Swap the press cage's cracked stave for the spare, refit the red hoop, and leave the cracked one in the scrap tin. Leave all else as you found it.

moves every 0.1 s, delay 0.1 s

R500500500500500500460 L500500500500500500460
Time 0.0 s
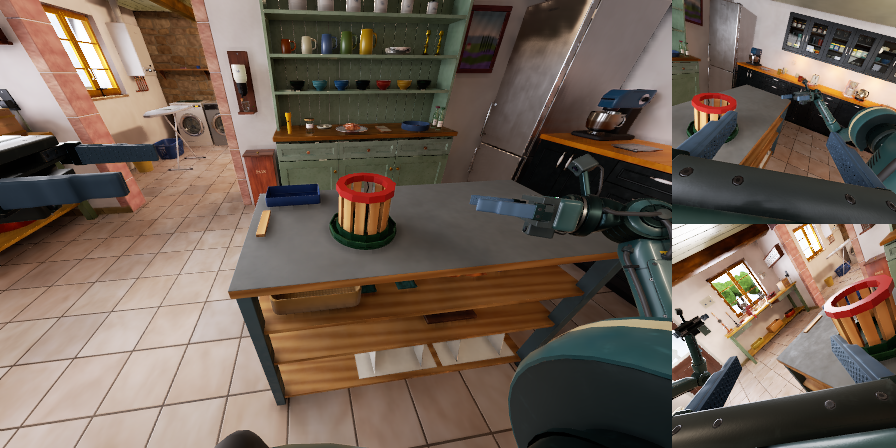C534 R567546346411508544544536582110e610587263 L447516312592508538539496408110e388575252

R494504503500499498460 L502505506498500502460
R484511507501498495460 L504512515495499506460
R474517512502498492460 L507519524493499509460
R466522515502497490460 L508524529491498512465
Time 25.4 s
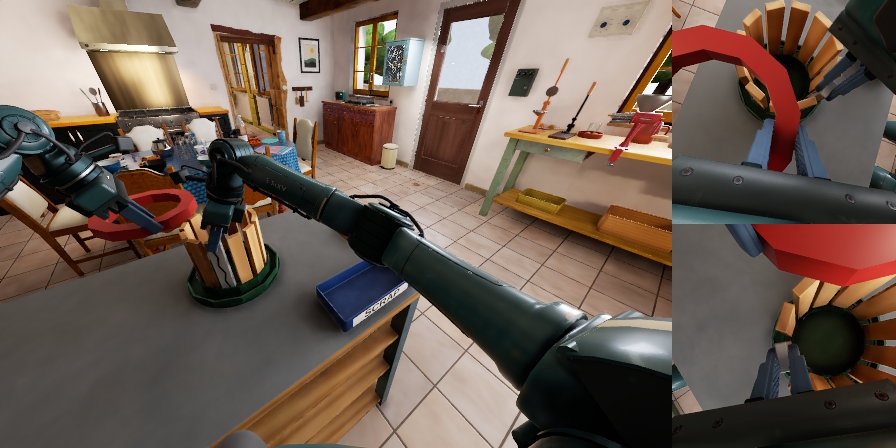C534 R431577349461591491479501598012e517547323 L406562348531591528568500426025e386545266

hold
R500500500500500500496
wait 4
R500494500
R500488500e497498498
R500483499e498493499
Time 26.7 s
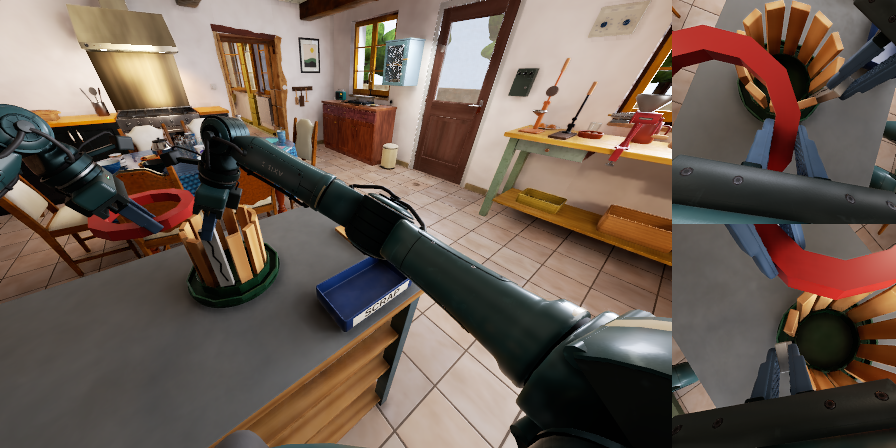C534 R432565346461592491479500598012e517543323 L406562348531591528568500426025e386545266

R515484484504498498500
R524490488508497495500
R531495492510495493500
R535499497512494491500
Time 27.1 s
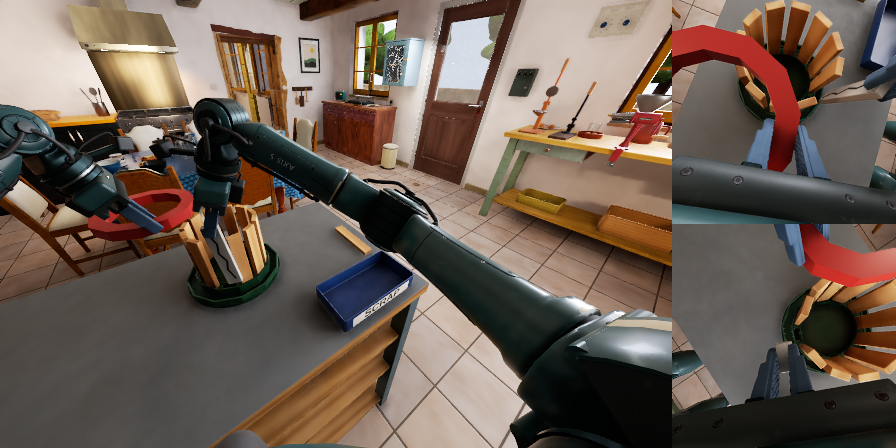C534 R441561341467594500474491596012e525542326 L406562348531591528568500426025e386545266

R538502500514494490500e530489510
R539505501514494489500e535481510
R540506501513494489500e532484508
R540507500512493488500e531484505
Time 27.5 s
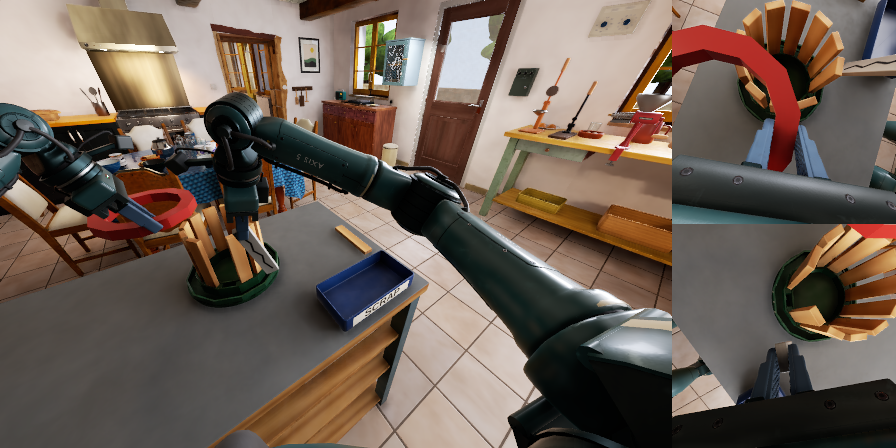C534 R458562341481597518463476590012e538537330 L406562348531591528568500426025e386545266

R540509500512493488500e531479503
R539510501512494488500e528479501
R539511501512494487500e525480499
R540512500511494486500e523481498
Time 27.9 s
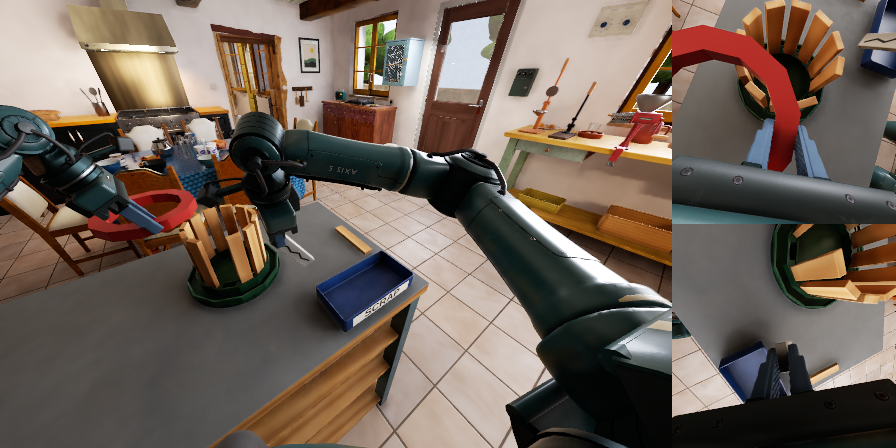C534 R475567341496594535449468580012e551528331 L406562348531591528568500426025e386545266

R540514500511494486500e521488498
R539516500511495486500e519487497
R539517500510495485500e516485496
R539518500509495485500e513484495
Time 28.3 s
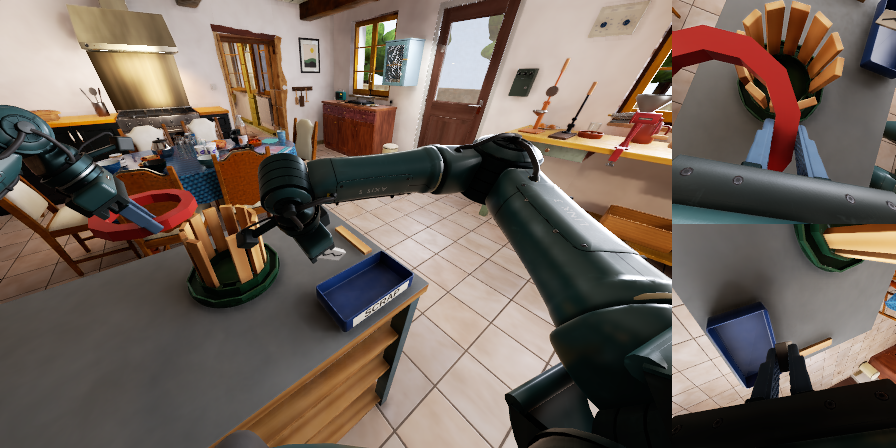C534 R493574341512586550435469569012e560522329 L406562348531591528568500426025e386545266

R539519500509495485500e511489496
R535518500508496486500e506489497
R530516500507497488500e503492498
R521512500505498492500e502497499
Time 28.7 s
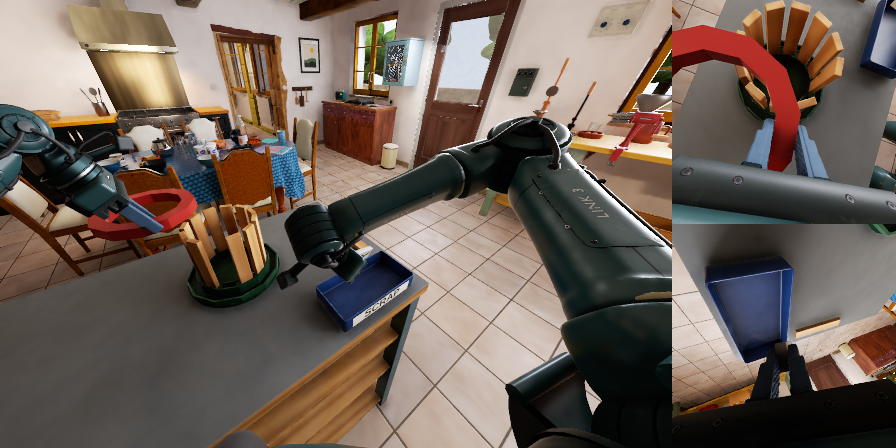C534 R508582342525575561425475561012e563517328 L406562348531591528568500426025e386545266

R513508499503499495500
R506503499501500497500
hold
hold
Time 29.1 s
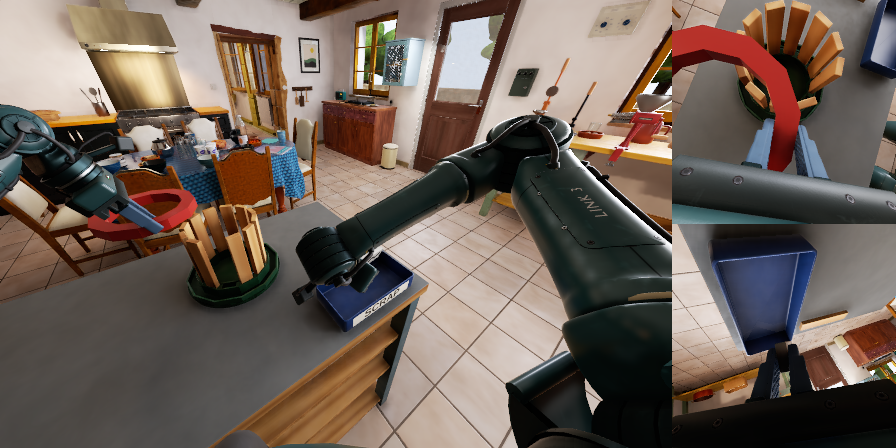C534 R512584341528572563423478560012e563517328 L406562348531591528568500426025e386545266

R504504503
R508509506
R508514506
R507519504
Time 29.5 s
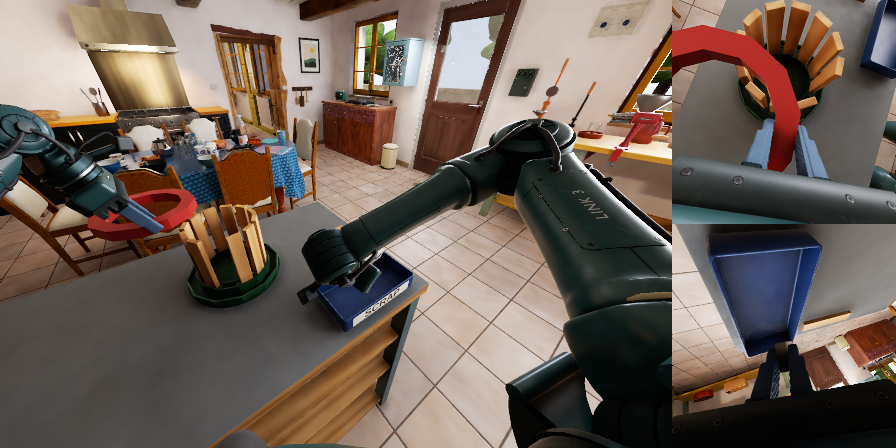C534 R514588343528572563423478560012e566519328 L406562348531591528568500426025e386545266

R504522502500500501500
R501522501499499502500
R498520499497499503500
R496518497494498504500
